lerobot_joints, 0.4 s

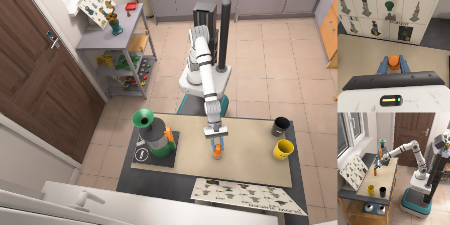R joints -29 22 99 1 17 -1, 642 327 129, 58 33 -75, 49 -87 0, 30. Torso joints 331. Camera 1062 407 1153, -44 -34 -83, -39 91 -16
{"j1.pos": -29.2, "j2.pos": 22.0, "j3.pos": 99.5, "j4.pos": 0.8, "j5.pos": 17.1, "j6.pos": -0.8, "grip.pos": 27, "t1.pos": 330.7}

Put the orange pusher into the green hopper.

{"j1.pos": -29.2, "j2.pos": 21.3, "j3.pos": 99.0, "j4.pos": 0.6, "j5.pos": 18.3, "j6.pos": -0.7, "grip.pos": 0, "t1.pos": 330.7}
